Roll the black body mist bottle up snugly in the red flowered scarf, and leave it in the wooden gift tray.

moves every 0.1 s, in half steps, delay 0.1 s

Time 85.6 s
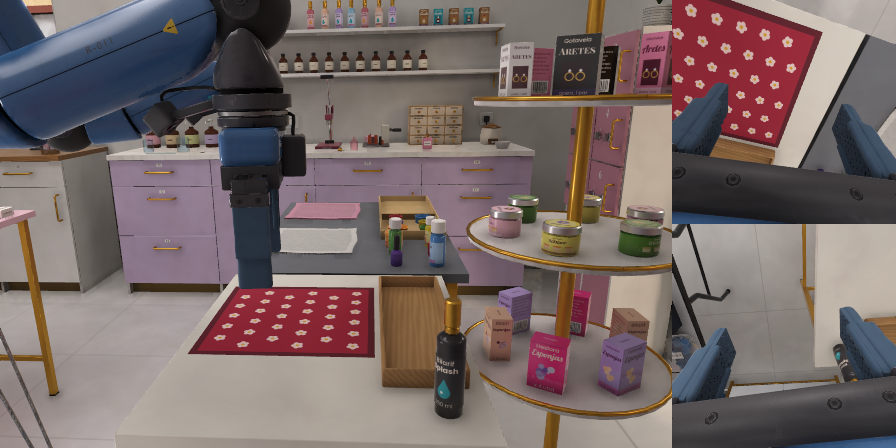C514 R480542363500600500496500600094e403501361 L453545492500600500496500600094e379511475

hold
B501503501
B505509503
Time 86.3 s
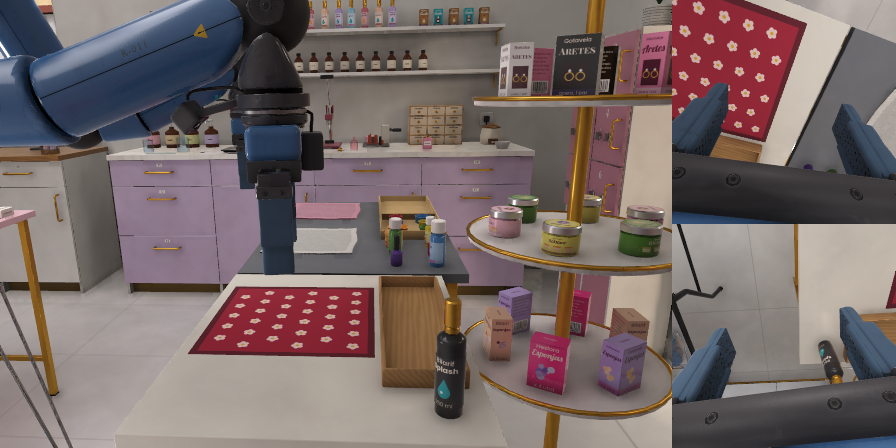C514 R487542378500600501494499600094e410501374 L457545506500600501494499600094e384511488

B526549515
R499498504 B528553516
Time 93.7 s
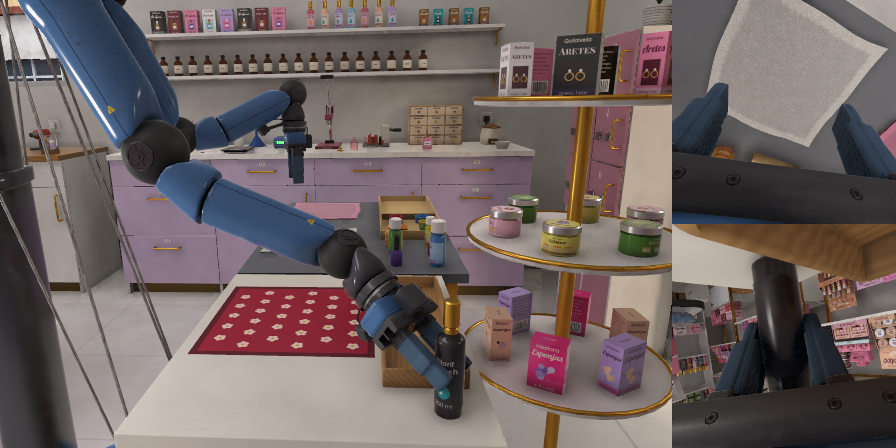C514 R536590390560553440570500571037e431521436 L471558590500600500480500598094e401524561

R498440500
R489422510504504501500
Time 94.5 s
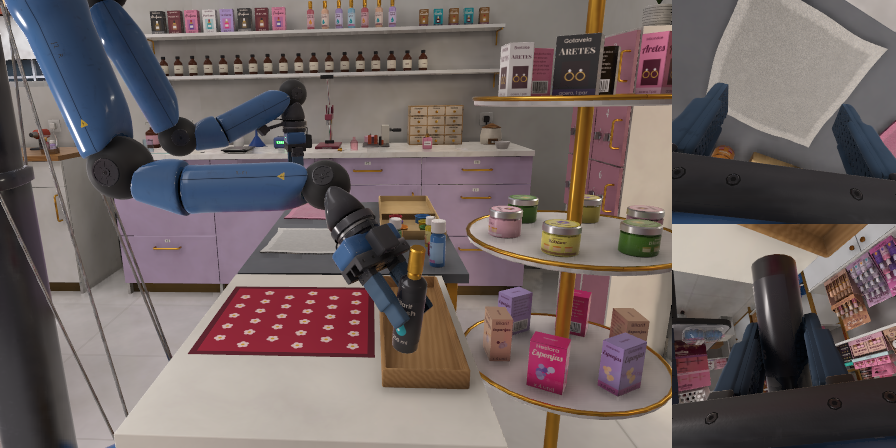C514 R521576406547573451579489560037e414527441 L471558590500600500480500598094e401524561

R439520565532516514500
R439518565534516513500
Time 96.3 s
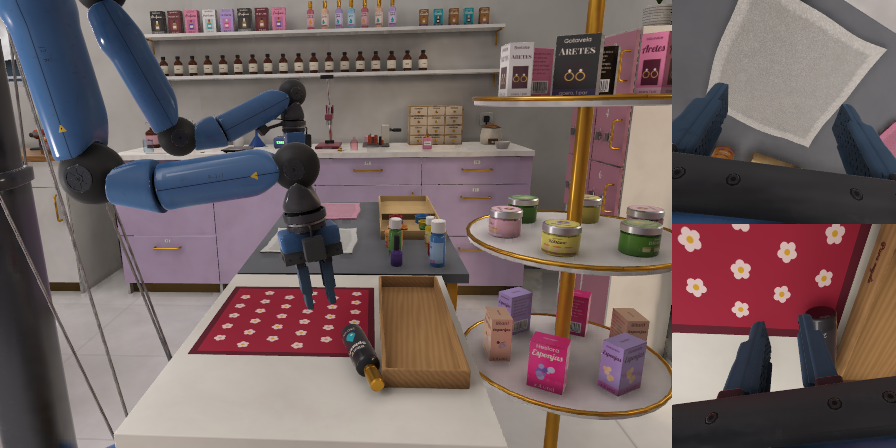C514 R495587439511599499597490523041e409529442 L471558590500600500480500598094e401524561

R559518463501502518500
R546528471500502514500
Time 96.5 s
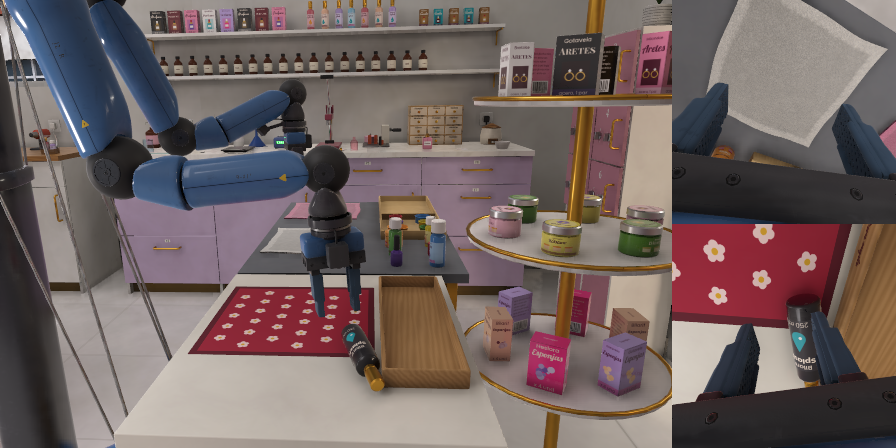C514 R502589435503600500597497522048e420526441 L472558590500600500480500598094e401524561

R524536484
R505540495
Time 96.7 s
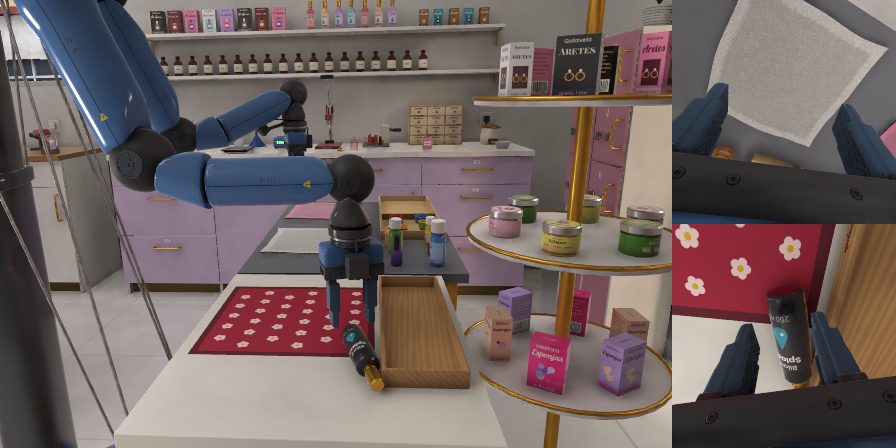C514 R505593433500600500598500521048e426523440 L472558590500600500480500598094e401524561

R496536501
R498528500
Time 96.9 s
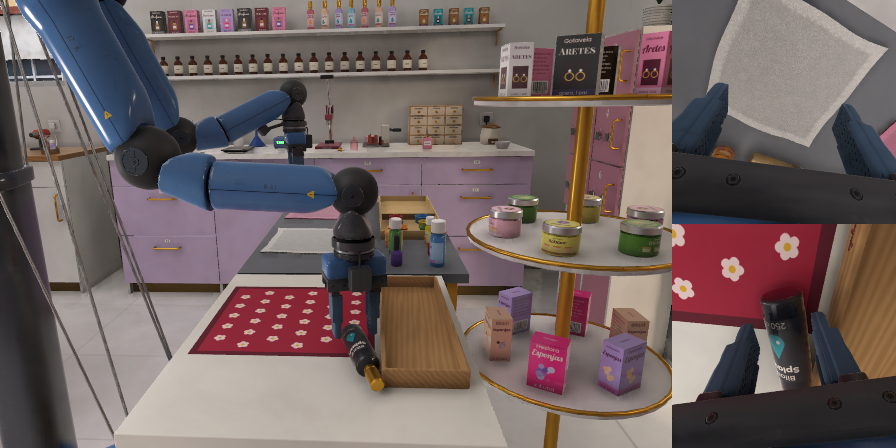C514 R505597433500600500598500521048e427523440 L471558590500600500480500598094e401524561

R500524500
R502524500
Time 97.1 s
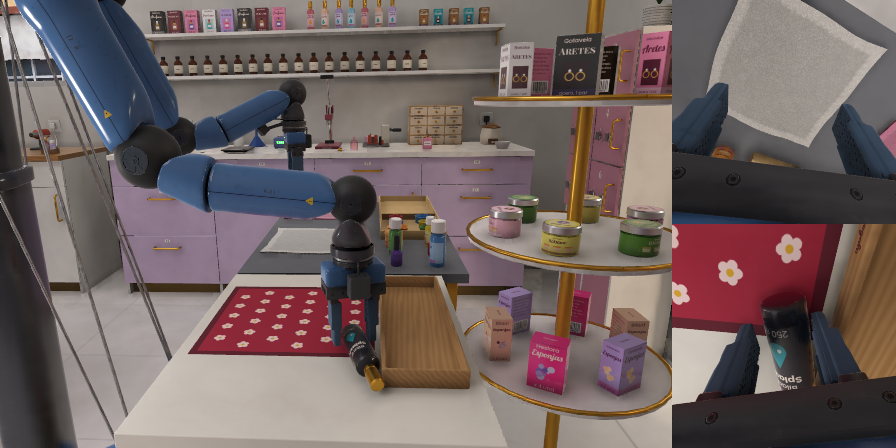C514 R505600433500600500598500521048e427523440 L471558590500600500480500598094e401524561

R500516500
hold
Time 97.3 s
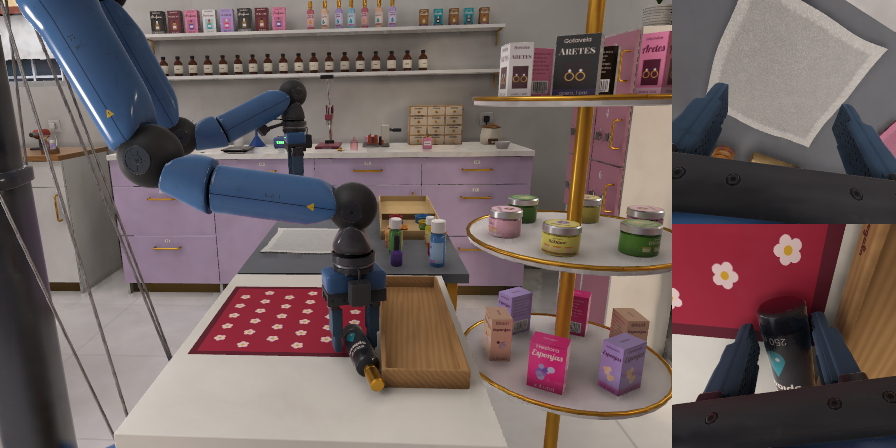C514 R505602433500600500598500521048e428523440 L471558590500600500480500598094e401524561

hold
R498498500500500500479
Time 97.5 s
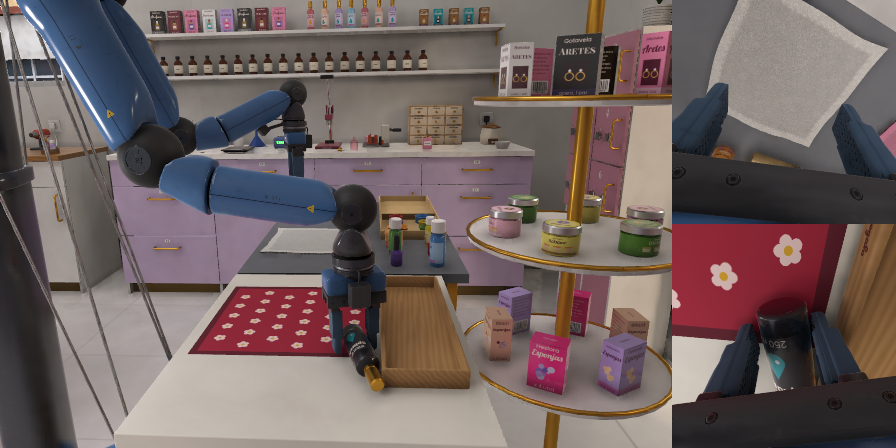C514 R505602433500600500598500521048e428523440 L471558590500600500480500598094e401524561

hold
hold
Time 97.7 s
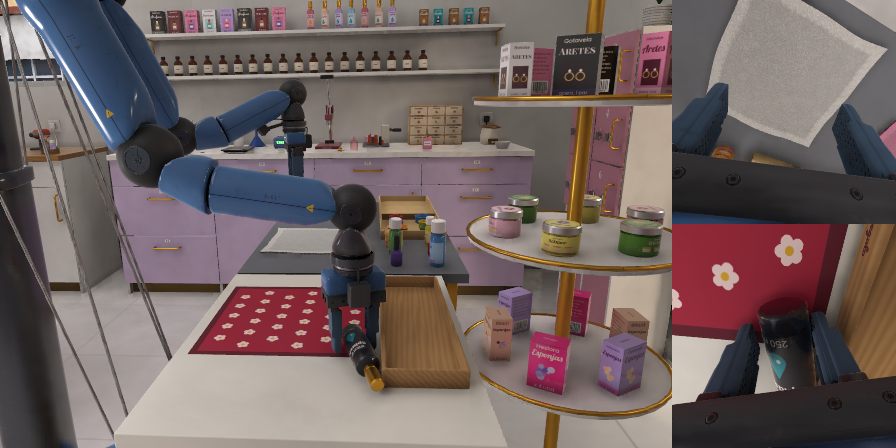C514 R505602433500600500598500521047e428523440 L471558590500600500480500598094e401524561

hold
R500500500
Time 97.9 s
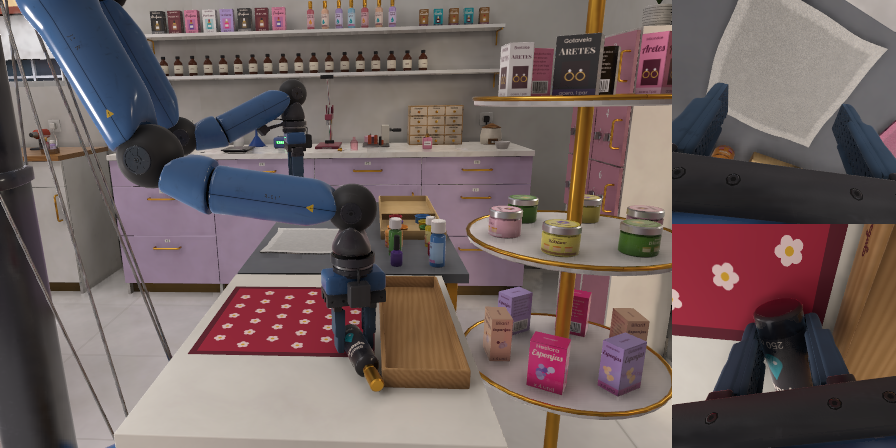C514 R505602433500600500598500521037e428523440 L471558590500600500480500598094e401524561

hold
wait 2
R495478507500502500500
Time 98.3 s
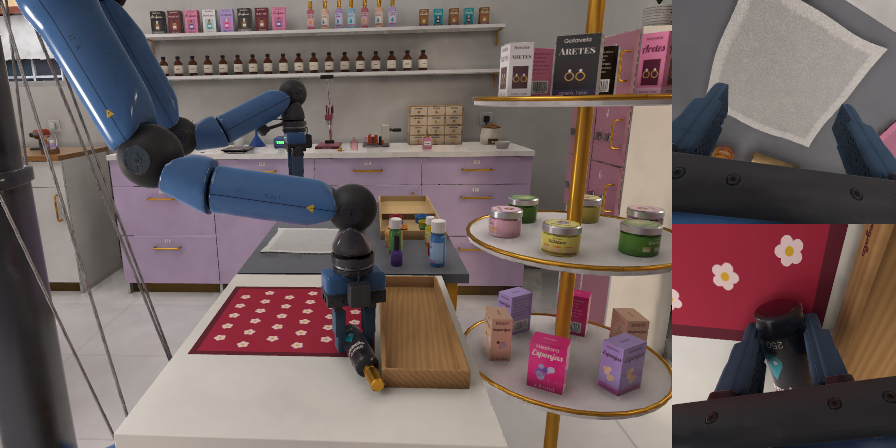C514 R505602433500600500598500521036e428523440 L471558590500600500480500598094e401524561

R488456516500504500500
R471454534500508500500
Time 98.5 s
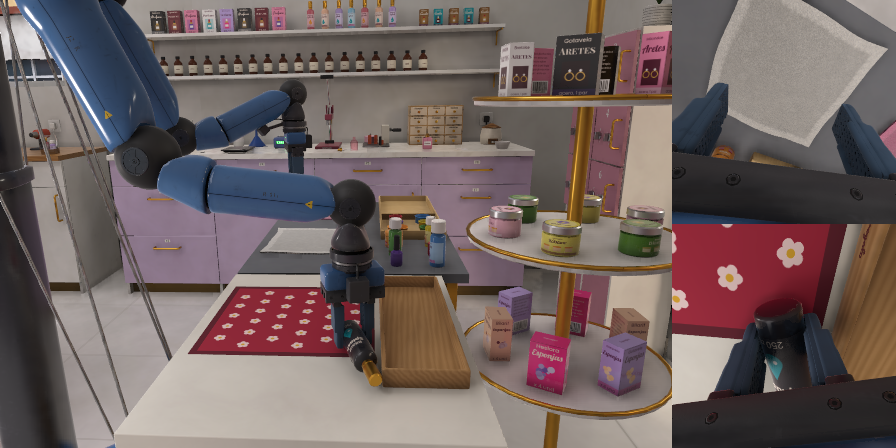C514 R504598435500600500598500520036e425524440 L472558590500600500480500598094e401524561

R453464551500510500500
R443480565500510500500
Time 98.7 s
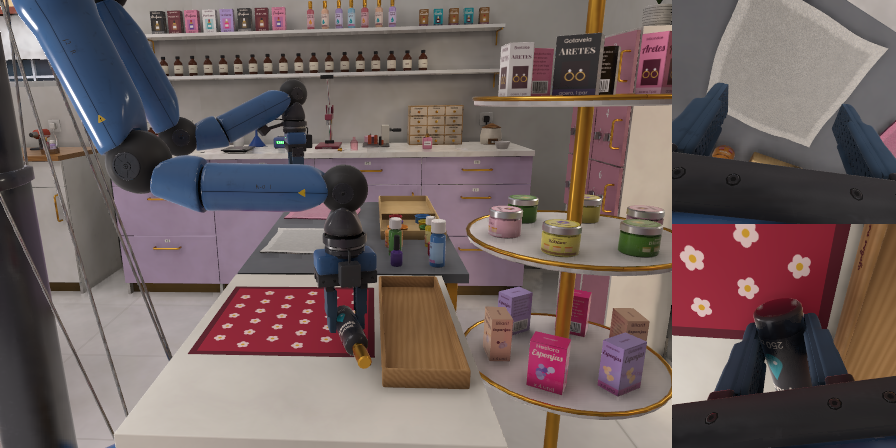C514 R499593440500600500599500516036e419526442 L472558590500600500480500598094e401524561

R439494569500510500500
R437500572500512502500
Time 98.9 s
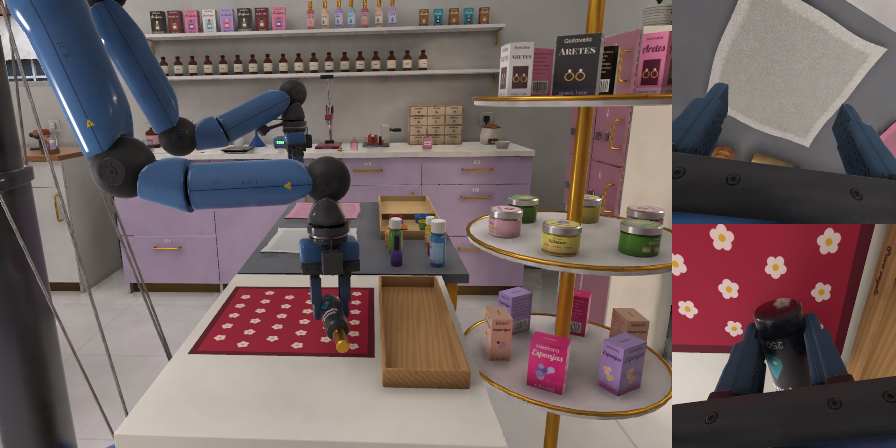C514 R492593448500600499599500512036e412528444 L471558590500600500480500598094e401524561

R437502572502512502500
R437502572502510500500
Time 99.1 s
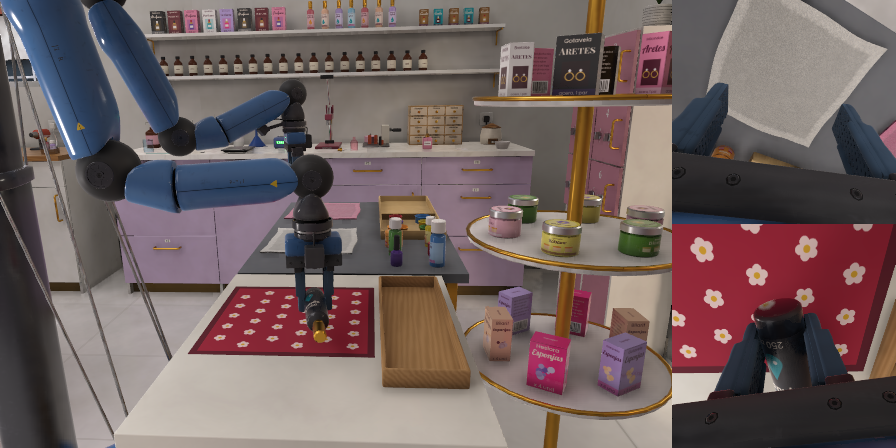C514 R485593456500600500600500507036e406529445 L471558590500600500480500598094e401524561

R437500572500510500500
R437500570500510500500
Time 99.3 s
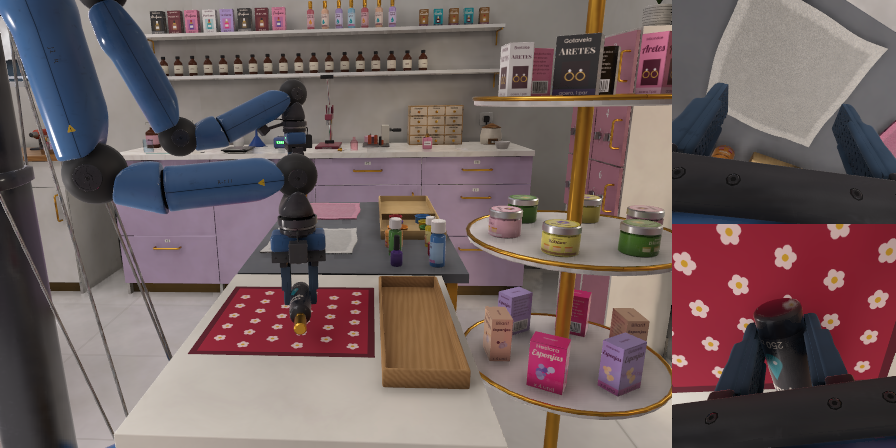C514 R478593464500600500600500503036e401530445 L471558590500600500480500598094e401524561

R437502570500510500500
R437502572502510500500
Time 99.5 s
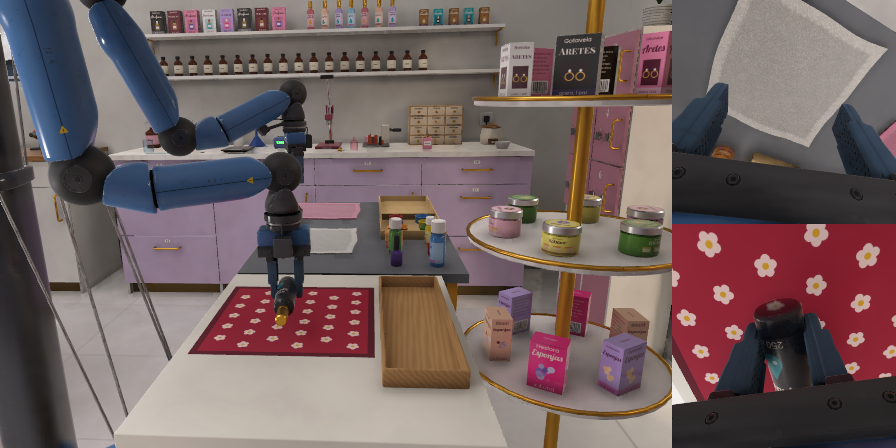C514 R471593472500600499600500499036e396530444 L471558590500600500480500598094e401524561

R443502567502510500500
R460518546500510502500
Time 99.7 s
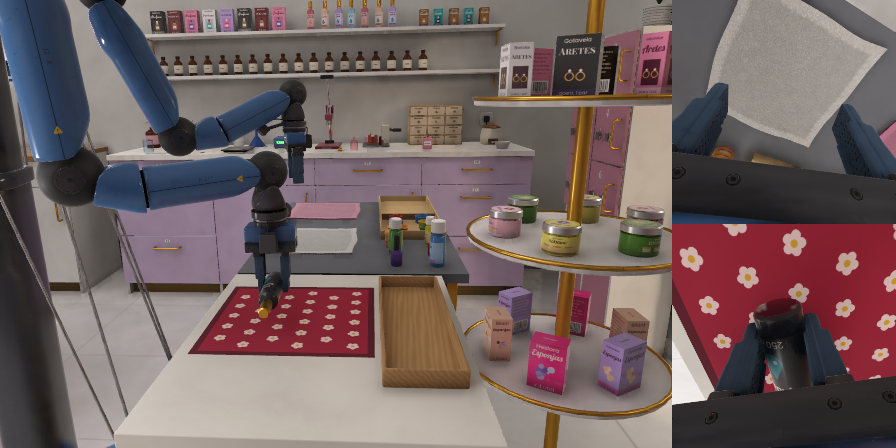C514 R465594479501600500600499496036e393530443 L471558590500600500480500598094e401524561

R479530523500508502500
R493522509
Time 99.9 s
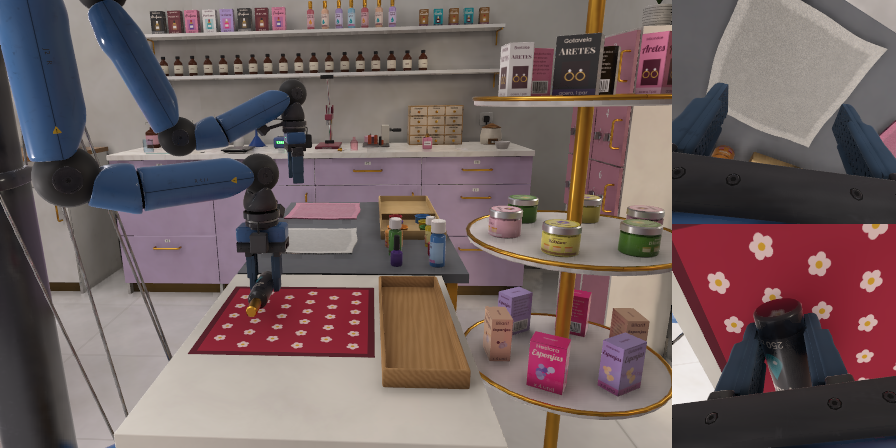C514 R462597482500600500600500492036e393530443 L471558590500600500480500598094e401524561

hold
hold
